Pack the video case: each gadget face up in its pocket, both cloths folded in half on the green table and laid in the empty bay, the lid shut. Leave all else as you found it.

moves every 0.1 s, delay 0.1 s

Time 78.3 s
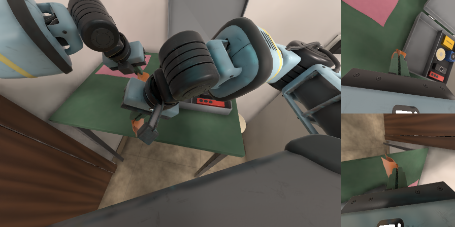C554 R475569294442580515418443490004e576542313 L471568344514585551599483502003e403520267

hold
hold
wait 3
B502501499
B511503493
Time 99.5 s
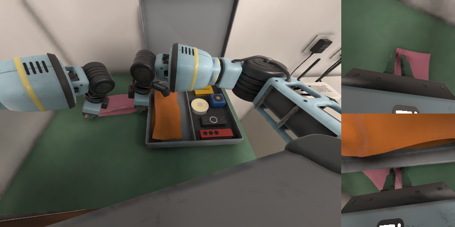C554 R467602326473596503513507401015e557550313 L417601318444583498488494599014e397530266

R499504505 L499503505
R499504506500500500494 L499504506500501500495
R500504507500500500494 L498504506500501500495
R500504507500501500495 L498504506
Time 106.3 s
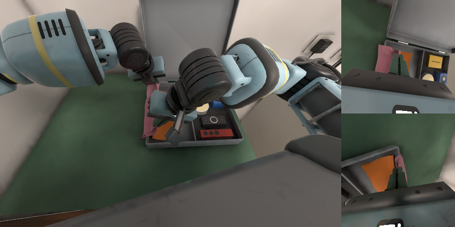C554 R491581295456589511410457492003e585550311 L487580345516585550598481500003e413524273

R525517501501501491500 L524518501500499502500
R525517501501501491500 L525517501
R525517502500501490500 L525516501501500502500
R525517502500501490500 L525517502501500502500
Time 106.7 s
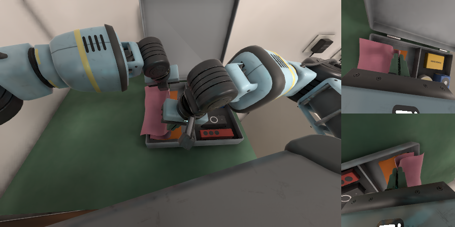C554 R501588295469594512405469493003e591549309 L498587345514585550599483501003e424528277

R524516502501501491500 L525517502500499502500
R522516501501500492500 L523516501
R519514501500500493500 L519513501500500501500e521505502
R511508500500500495500 L511507500
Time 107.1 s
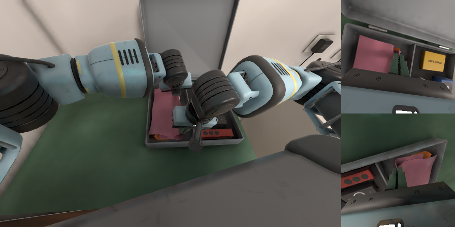C554 R511595296481597513402482493003e595550307 L509594346511586550599486502003e436532279

L504502500
R500500500 L500501500
hold
hold
R502491500500501499500 L501491500500501497500
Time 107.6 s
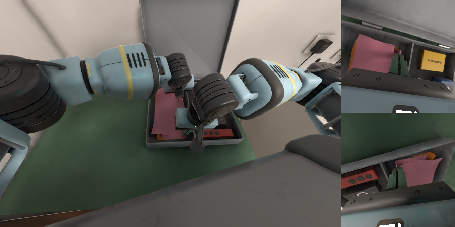C554 R513596296484598513401485493003e596551307 L511595346511586550599486502003e439533280

R503481500500501497500 L503481500500502493500
R503473500500500496500 L503473500501503490500
R504470500500500495500e494477506 L504469500501503488500
R505468500500500495500 L505467501501503488500
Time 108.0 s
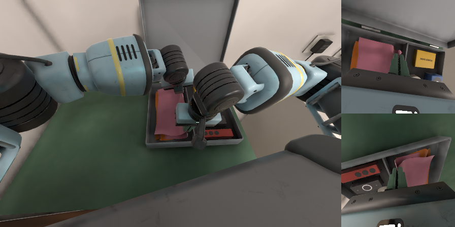C554 R514589296487598513401488494003e595546308 L511589346520584550597478499003e434531279

R505467500500500495500 L505467501501503488500e485492497
R505467500500501495500 L505467501501503488500
R505469500500501495500e494467500 L504469500501503488500
R504474500500500496500e499469499 L504475500501503489500
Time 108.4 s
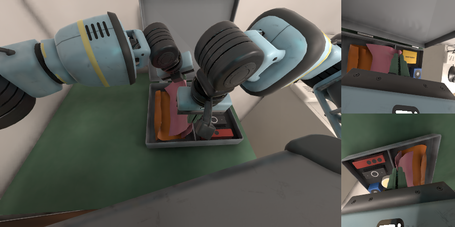C554 R517575296494599514400495494003e592536310 L513574346537578551592461494003e427528278

R503479500500500497500e499476499 L503480500501502492500
R502489500e500486498 L502488500500501496500
hold
hold
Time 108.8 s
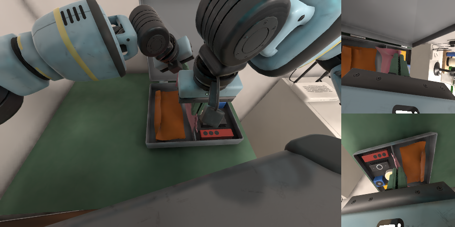C554 R518566296499599514400499495003e591525309 L515565346547573550586450491003e424528277

hold
R500499500
hold
R500500500
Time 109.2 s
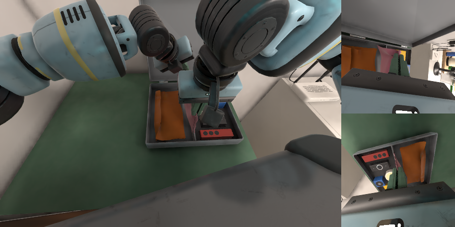C554 R518566296499599514400499495003e591525309 L515565346547573550586450491003e424528277

hold
hold
hold
hold
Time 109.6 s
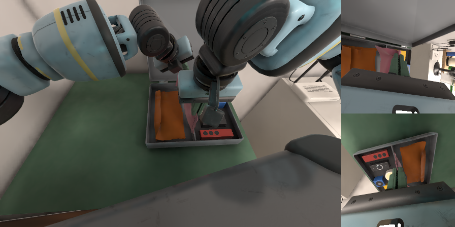C554 R518566296499599514400499495003e591525309 L515565346547573550586450491003e424528277

hold
hold
R511499500 L511499501501501498500
R523497501 L523497501501501496500
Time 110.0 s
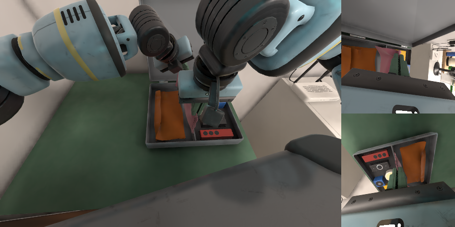C554 R518566296499599514400499495003e591525309 L515565346547573550586450491003e424528277

R531496502500500499500 L530496501500501496500
R530498502 L530498502500501496500
R519508501 L519509502501501497500
R506518500500500501500 L505518501501500498500
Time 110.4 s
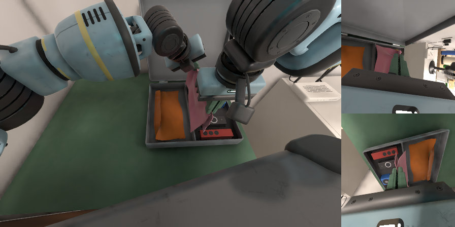C554 R529565297499599514400500494003e603526304 L526564347552570549583445490003e431530279

R490520500500500505500 L489520500
R479516499500500509500 L478516499500500500500e480505497
R472513498499499510500 L472513498500500501500
R470512498499499509500 L470511498500500503500
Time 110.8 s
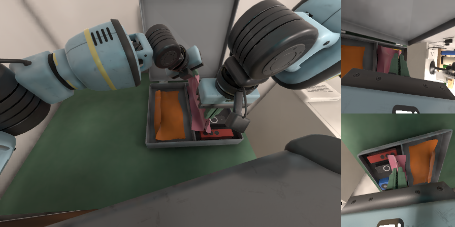C554 R527572297492599514400493495003e605531304 L523572347553569550582444489003e428534278

R471512499 L471513499499499504500
R473513499500500499500e470503514 L473514499499498505500
R474515498501500495500e464500515 L475515499499499505500
R475515498501501493500e459499513 L475515499499499506500
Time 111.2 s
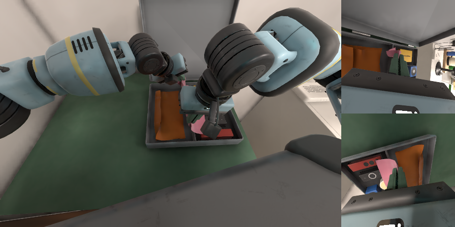C554 R514578296486598513401487494003e596534308 L511577346549572550585449491003e419535276

R475514499501501493500 L476514499500499506500
R475515499500500493500 L476516498500498506500
R476516499500500493500 L476517498499498505500
R476515499501501494500 L476515499499498505500
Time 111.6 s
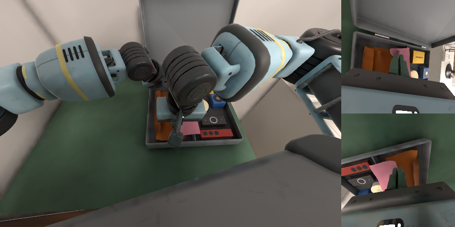C554 R503585295497599514400497494003e578536313 L500584346541576550590456493003e414536274

R475515498501501494500 L476515499499499506500
R476515498500500493500 L476515499499499506500e489498495
R478513499500500494500 L478513499500498505500
R481511499501500495500 L481511499500498504500
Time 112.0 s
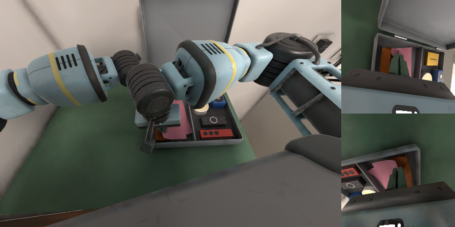C554 R493591295507599514400508495003e561538314 L490591345534580550593463495003e409537272

R489506499 L489506499499500503500
R496503500
L501500500500500500500
hold
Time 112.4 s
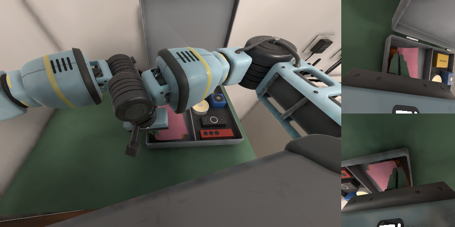C554 R488594294511598515401512495003e553539313 L485593345530581550594467496003e407537271

hold
hold
R509494501 L506495501500499499500
R517488502500498500500 L513490502501498498500
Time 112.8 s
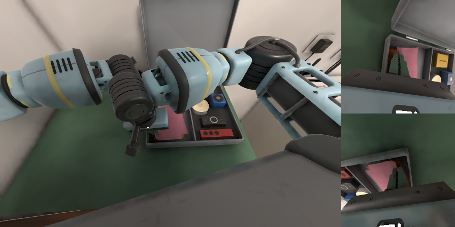C554 R488594294511598515401512495003e553539313 L485593345530581550594467496003e407537271

R523485502499497501500e525489502 L518487502501497498500
R524484502499497501500 L518486501500497498500
R524484503500497501500 L518485502500498498500
R525484502500496500500 L519486502501498497500
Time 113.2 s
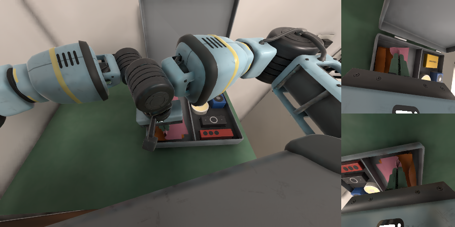C554 R497588296509599515401510491003e563535314 L492588345531580552593464500003e411535273

R525484502500496500500 L519486502501497497500
R525484503500497500500 L519486501501497497500
R525484503500497500500e531480495 L519486501500498497500
R524484503500497501500e530476492 L518486502500498497500e509497502
